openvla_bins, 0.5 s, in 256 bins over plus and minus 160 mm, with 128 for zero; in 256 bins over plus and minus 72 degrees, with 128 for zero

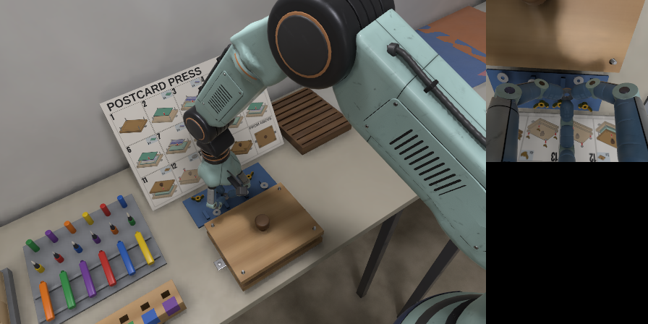R -43 84 874, 8 66 74, -99 12 1, 14, tips 0 -14 133, 13 7 133, -13 7 132. Base. Camera 1559, -8 -66 -75

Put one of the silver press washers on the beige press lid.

146 188 68 128 128 128 0 128 128 128 128 128 128 128 128 128 128 128 128
